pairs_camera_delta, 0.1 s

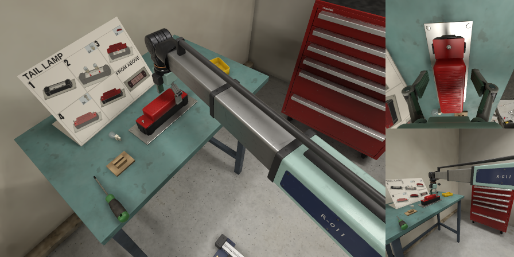R -88 -123 953, 7 62 78, 75 49 -46, 85. Base. Camera 733, -7 -62 -78

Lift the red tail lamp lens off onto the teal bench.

position x=-1 y=+4 z=+3 rotation rx=+0.1 ry=+0.0 rz=+0.0 | base forward=+0 left=+0 turn_left=+0.0
